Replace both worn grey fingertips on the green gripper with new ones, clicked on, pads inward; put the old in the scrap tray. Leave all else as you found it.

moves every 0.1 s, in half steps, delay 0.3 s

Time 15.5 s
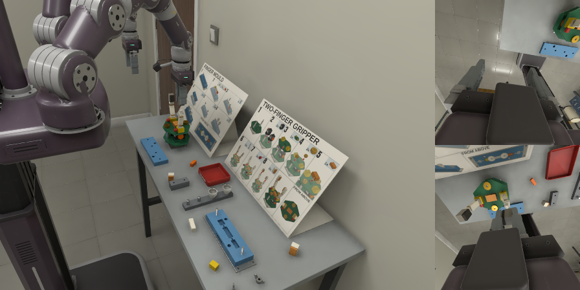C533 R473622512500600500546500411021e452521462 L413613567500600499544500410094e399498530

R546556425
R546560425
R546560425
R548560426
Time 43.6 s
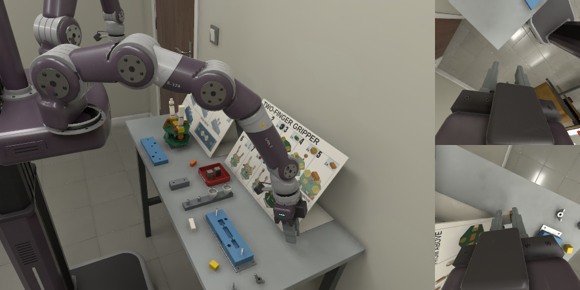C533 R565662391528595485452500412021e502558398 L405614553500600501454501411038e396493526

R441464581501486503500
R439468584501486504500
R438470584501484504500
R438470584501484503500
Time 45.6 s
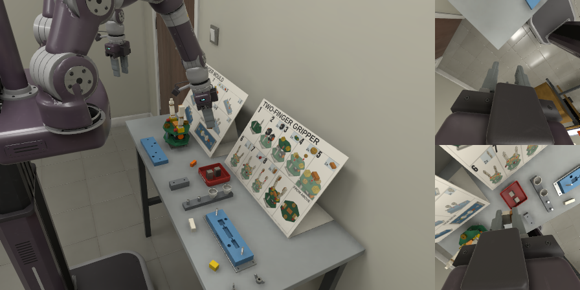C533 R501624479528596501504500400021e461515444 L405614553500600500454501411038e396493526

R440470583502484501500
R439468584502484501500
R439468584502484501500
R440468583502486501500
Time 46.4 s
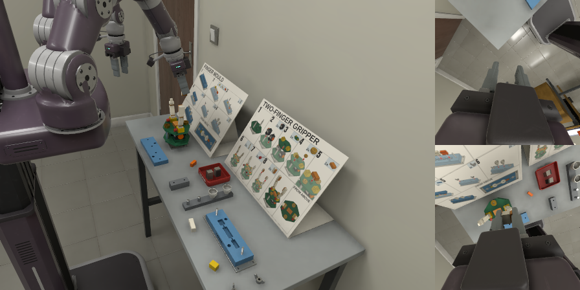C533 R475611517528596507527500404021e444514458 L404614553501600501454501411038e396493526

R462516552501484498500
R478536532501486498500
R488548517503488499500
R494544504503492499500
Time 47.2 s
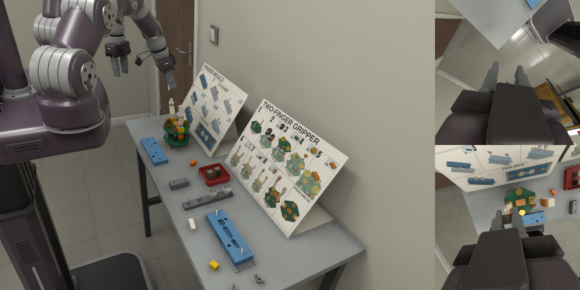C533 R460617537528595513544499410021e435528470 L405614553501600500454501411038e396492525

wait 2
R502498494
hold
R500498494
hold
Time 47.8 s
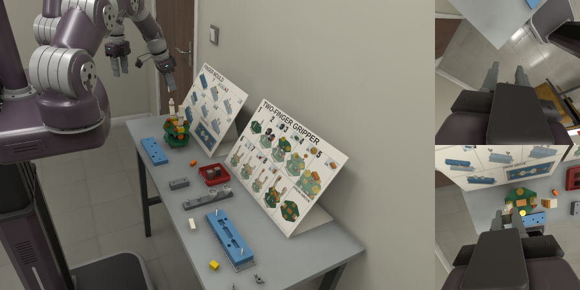C533 R460619537527595514545500411021e436529470 L404614553501600500454501411038e396493525

hold
hold
R498506499
R499514504
R497522508501500498500
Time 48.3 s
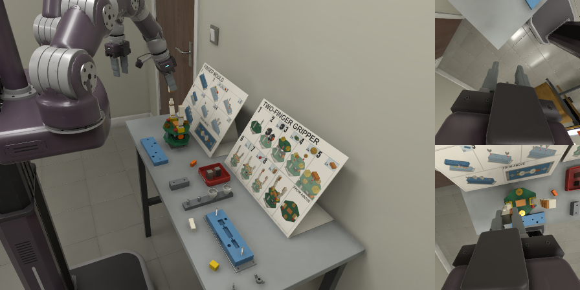C533 R461619537527595514545500411021e436529470 L404614553501600500454501411038e396493525

R497528509
R499528504
R498524499
R499518497
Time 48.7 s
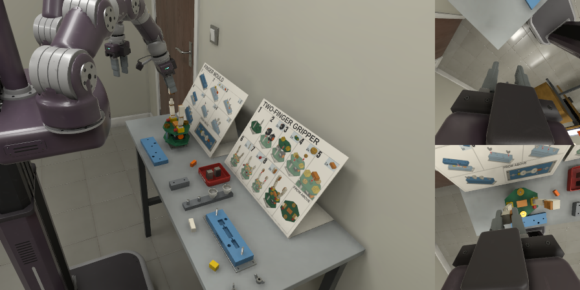C533 R460622538528595513545499411021e436532471 L404614553501600500454501411038e396493525

R499512497
R499508497
R499508497
R499506496
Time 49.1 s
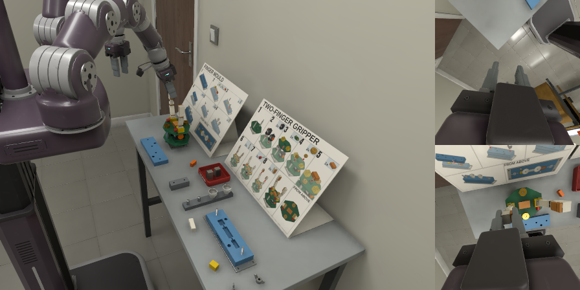C533 R460628539528595513545499411021e436537473 L404614553501600500454501411038e396492525

hold
hold
R499508496
R499514496
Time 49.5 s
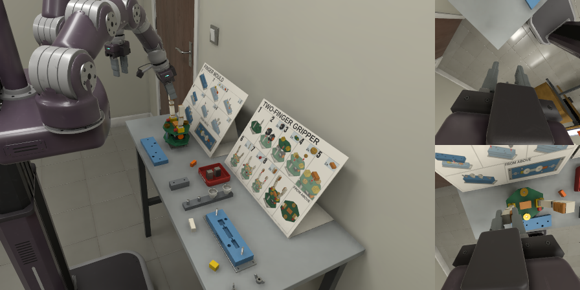C533 R460629539528595514545500411021e436538473 L404614553501600500454501411038e396493526

R500518494
R500520494
hold
R502512494
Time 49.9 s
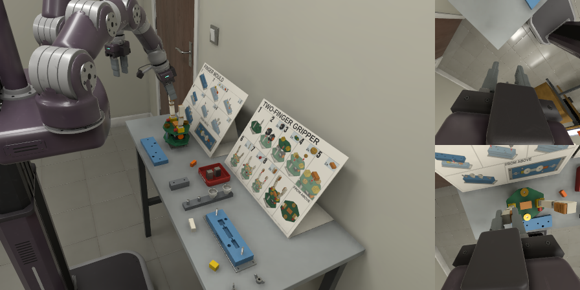C533 R460630540528595514545500411021e436539473 L404614553501600501454501411038e396493526

hold
hold
R500508494
R500502494
R502498494
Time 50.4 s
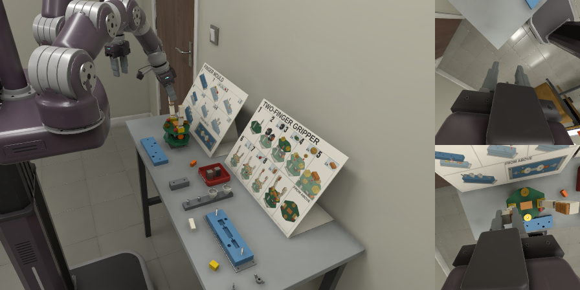C533 R460631540528595514545500411021e436540473 L404614553501600501454501411038e396493526

R501494496
hold
R499494496
hold
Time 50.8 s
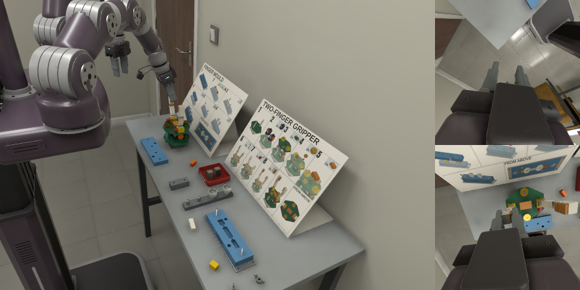C533 R460631539528595514545500411021e436539473 L404614553501600500454501411038e396493526

hold
hold
hold
hold
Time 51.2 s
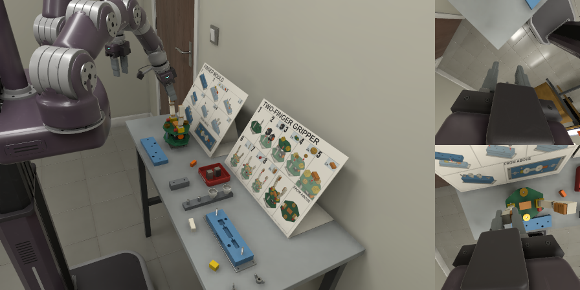C533 R460630539528595514545500411021e436539473 L404614553501600500454501411038e396492525

hold
hold
hold
hold
R499496497500500500517
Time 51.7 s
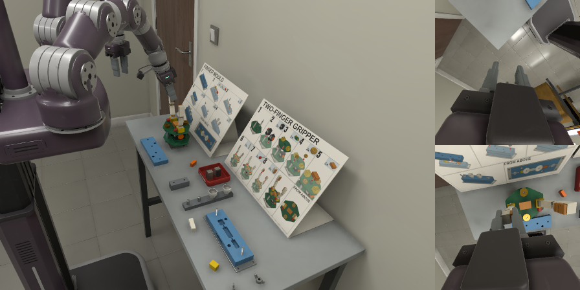C533 R460630539528595514545499411021e436539473 L404614553501600500454501411038e396492525

hold
hold
hold
R499496497
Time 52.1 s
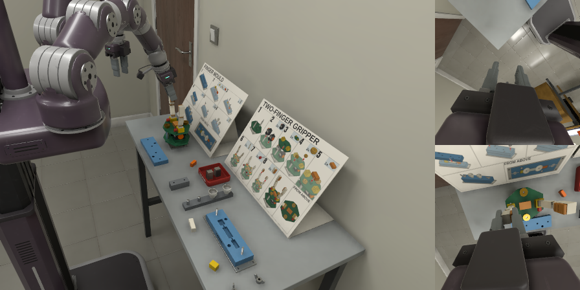C533 R460630539528595514545499411023e436539473 L404614553501600500454501411038e396492525

R499490497
R499480496
R498468495
R496454492500500500510
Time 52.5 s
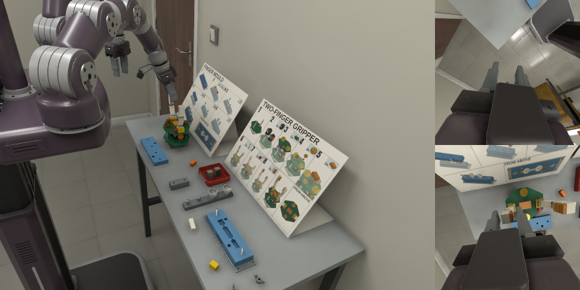C533 R460630539528595514545499411038e436539473 L404614553501600500454501411038e396493525

R497440486
R494436476500500500515
R492438469
R492448469500500500507
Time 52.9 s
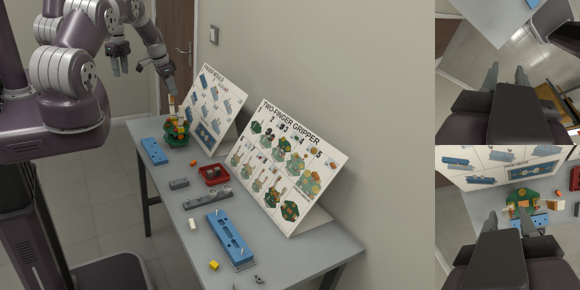C533 R460622538528595514545500411048e436533471 L404614553501600500454501411038e396493525

R494462476
R495478483
hold
R499496496
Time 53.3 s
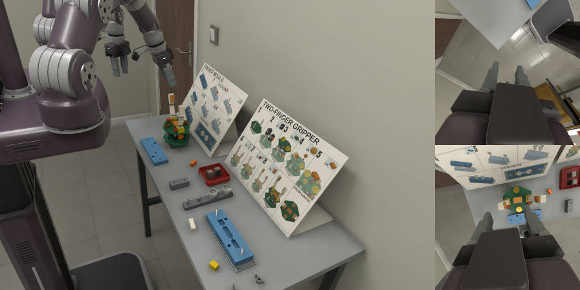C533 R459610533528595515546500411070e434521466 L404614553501600500454501411038e396493526

hold
hold
hold
hold
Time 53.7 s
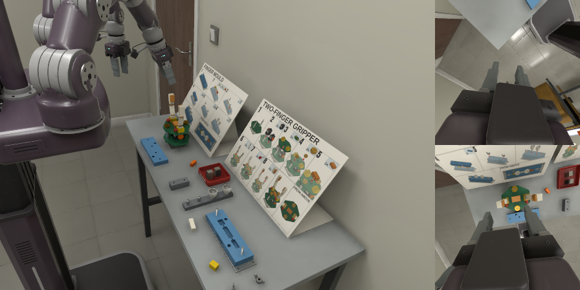C533 R459608532528595514545500411070e434518464 L404614553501600500454501411038e396493526

hold
hold
hold
hold
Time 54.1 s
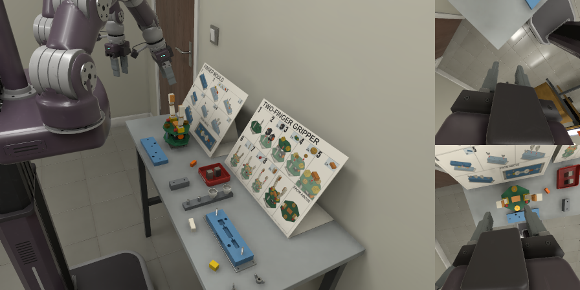C533 R459608532528595514545500411070e434518464 L404614553501600500454501411038e396493526

hold
hold
hold
hold
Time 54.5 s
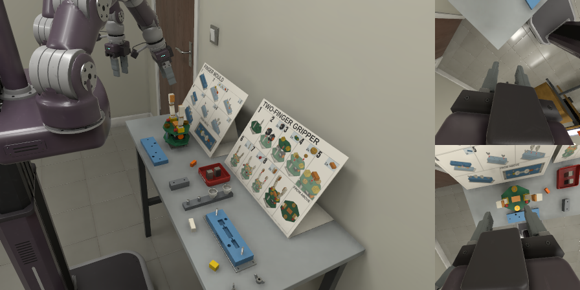C533 R459608532528595514545500411070e434518464 L404614553501600500454501411038e396493526

done
